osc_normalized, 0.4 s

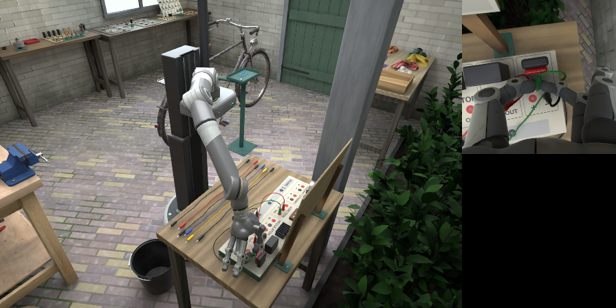R 674 -545 58, 40 -16 -90, -28 -96 5, 6, tips 0 -17 157, 30 111 168, 0 12 159, -30 114 165. Base. Camera 974 -1177 1039, -43 68 -59, 84 54 1

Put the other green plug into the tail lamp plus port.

[-0.059, 0.040, 0.246, 0.000, 0.000, 0.000, 1.00, 0.000, 0.012, 0.000, 0.000, -0.020, 0.012, 0.000, -0.016, 0.000, 0.000, -0.049, 0.028, 0.000, 0.000, 0.000]
